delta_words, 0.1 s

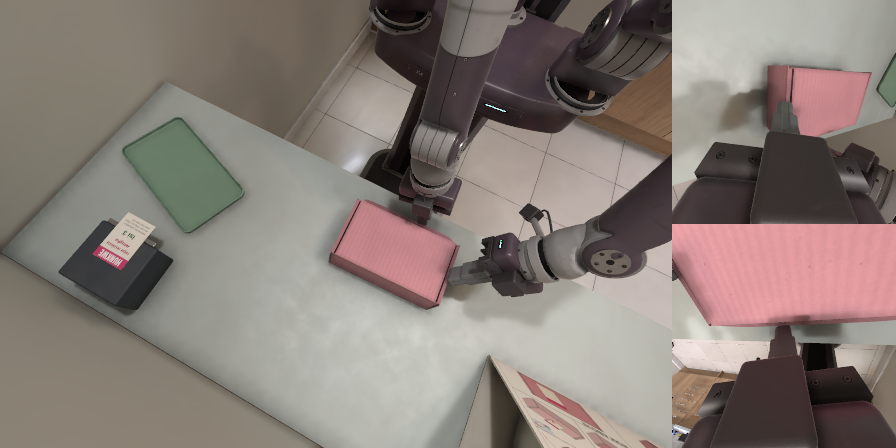R 219 592 249, 22 97 -11, -87 25 42, 0. L 254 555 120, -53 85 0, -74 -46 49, 0. Base. Camera 1488, 6 93 36, 100 -7 0

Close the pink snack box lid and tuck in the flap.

R right 4 up 4 away 7 tipaway 0 open 1 L down 4 near 1 tipaway 0 open 1 B500500500
